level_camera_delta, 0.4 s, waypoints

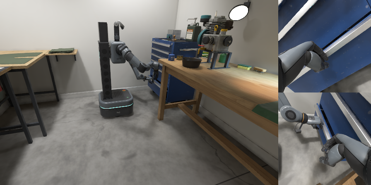R 215 641 1847, -24 96 -15, 43 25 87, 20, tips 17 29 124, 25 65 125, 6 65 124, -14 66 121. L 230 796 2095, 50 85 17, -81 53 -26, 6, tips 17 -36 124, 24 -58 125, 6 -58 124, -14 -58 121. Base. Camera 1126, 1 42 91, 100 -3 0

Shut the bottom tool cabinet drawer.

R500500500500500500501t500499500i500500500m500500500r500500500 L511499504500500500502t499500500i500500500m500496501r500500500 B500500500
